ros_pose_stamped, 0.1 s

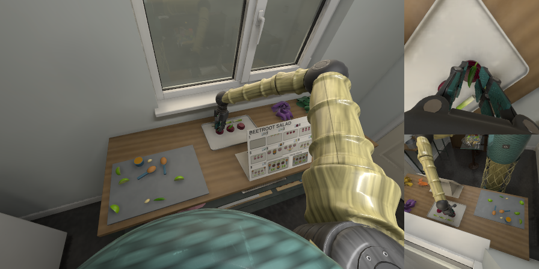R 823 -334 57, 0 0 -100, 85 52 0, 27. Base. Head -15 48. Camera 127 -21 816, 65 -17 -74, -26 -97 0
pose: {position: {x: 0.8229, y: -0.3336, z: 0.0568}, orientation: {x: -0.490, y: -0.872, z: 0.001, w: 0.002}}
gripper: {position: 0.0274}
base: {forward: 0.0000, left: 0.0000, turn_left: 0.000}
head: {pan: -0.261, tilt: 0.838}

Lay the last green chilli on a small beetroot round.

pose: {position: {x: 0.8225, y: -0.3330, z: 0.0663}, orientation: {x: -0.490, y: -0.872, z: 0.001, w: 0.002}}
base: {forward: 0.0002, left: 0.0000, turn_left: 0.000}
